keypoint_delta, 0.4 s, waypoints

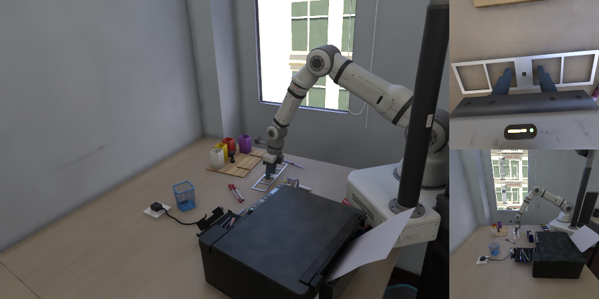R 140 771 1331, -15 98 10, 53 0 85, 48. Base. Camera 785, -4 43 90, 100 9 0

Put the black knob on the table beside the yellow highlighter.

R495455504497499508492499500 B500500500
